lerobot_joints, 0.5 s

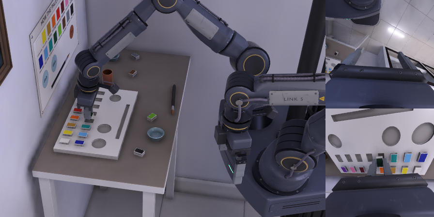R joints 6 50 2 77 -38 54 39, 575 -280 48, 4 -15 -99, 34 93 -13, 18. L joints -28 -17 -12 123 -23 80 22, 261 241 270, 0 0 -100, 0 100 0, 110. Torso joints 529. Base. Camera 643 1154 1209, -17 -76 -62, -98 20 3
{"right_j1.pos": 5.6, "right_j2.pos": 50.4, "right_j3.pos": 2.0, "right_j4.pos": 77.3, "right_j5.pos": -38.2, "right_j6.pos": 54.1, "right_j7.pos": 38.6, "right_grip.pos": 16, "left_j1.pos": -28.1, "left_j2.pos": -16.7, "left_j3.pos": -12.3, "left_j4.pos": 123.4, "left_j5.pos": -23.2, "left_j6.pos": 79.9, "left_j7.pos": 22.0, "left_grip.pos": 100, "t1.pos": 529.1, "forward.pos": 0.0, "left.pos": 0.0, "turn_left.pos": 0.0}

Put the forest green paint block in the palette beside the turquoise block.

{"right_j1.pos": 4.8, "right_j2.pos": 51.2, "right_j3.pos": 1.2, "right_j4.pos": 77.5, "right_j5.pos": -39.0, "right_j6.pos": 53.4, "right_j7.pos": 39.8, "right_grip.pos": 0, "left_j1.pos": -28.1, "left_j2.pos": -16.7, "left_j3.pos": -12.4, "left_j4.pos": 123.4, "left_j5.pos": -23.2, "left_j6.pos": 79.8, "left_j7.pos": 21.9, "left_grip.pos": 100, "t1.pos": 529.1, "forward.pos": 0.0, "left.pos": 0.0, "turn_left.pos": 0.0}
